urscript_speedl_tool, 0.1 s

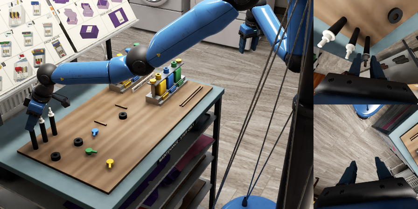R 387 776 1670, -6 99 15, -92 1 -40, 53. L -473 820 1176, -44 90 2, -4 0 -100, 28. Base. Camera 941, -2 54 84, 100 3 0

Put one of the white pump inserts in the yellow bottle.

speedl(in_tool([0.000, 0.000, 0.000, 0.00, 0.00, 0.00]), a=5) # right
rq_move(111) # right
speedl(in_tool([0.002, -0.004, -0.005, 0.03, 0.08, -0.02]), a=5) # left
rq_move(234) # left
set_base([0.000, 0.000, 0.00])
